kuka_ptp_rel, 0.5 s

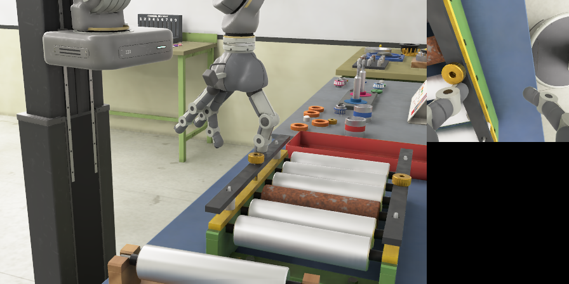R joints -1 32 -17 119 9 36 148, 511 -109 959, 1 0 -100, -99 11 -1, 78, tips 0 -54 176, 30 125 157, 0 47 178, -30 125 157. Torso joints 859. Base. Camera 993 -952 1248, -52 81 -29, 84 54 1

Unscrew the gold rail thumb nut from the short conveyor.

PTP_REL {A1 1.82, A2 1.99, A3 -2.02, A4 -3.19, A5 1.79, A6 2.22, A7 0.91}
GRIP(71.5)
SET_thumb({thumb_x 0.0, thumb_y 0.4, thumb_z -0.1})
SET_base({forward -0.2, left 0.0, turn_left -0.06})
